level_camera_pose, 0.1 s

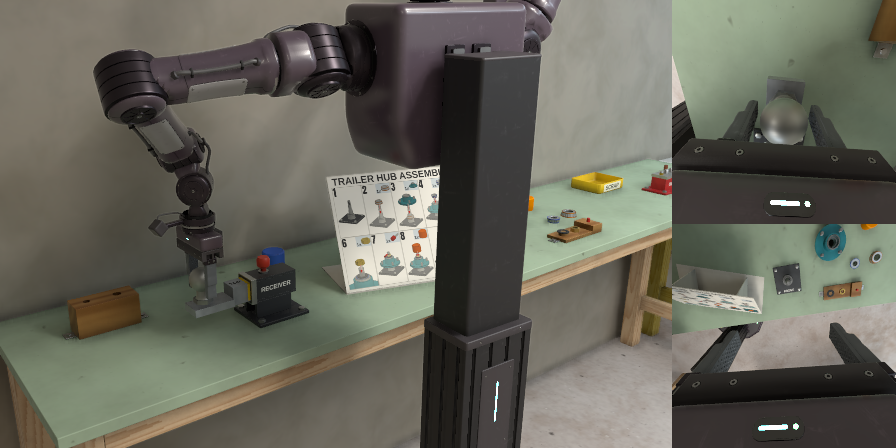R 419 119 1810, 0 100 0, 84 0 55, 110. L -271 556 1295, 0 100 -1, -61 1 79, 63. Base. Camera 658, 0 31 95, 100 0 0
R605530702500600500584500555110 L432639574500600499439501579063 B500500500

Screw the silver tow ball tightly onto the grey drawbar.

L432639574501600500410501544063
